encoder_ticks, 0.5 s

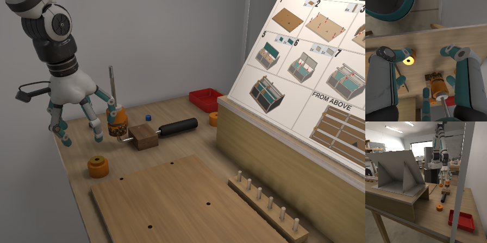R joints 12 16 135 0 18 2, 468 -86 110, 20 -4 -98, 95 -23 20, 103, tips 0 -60 147, 57 -19 147, 35 48 147, -35 48 147, -57 -19 147. Torso joints 672. Base. Camera -90 -503 455, 85 26 -45, 29 -96 0
2183,2225,3582,2045,2253,2070,103,0,-60,147,57,-19,147,35,48,147,-35,48,147,-57,-19,147,672,0,0,2048

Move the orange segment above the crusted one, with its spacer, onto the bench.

2204,2276,3504,2043,2276,2056,101,0,-58,147,56,-18,147,34,46,147,-34,47,147,-55,-18,147,672,0,0,2048
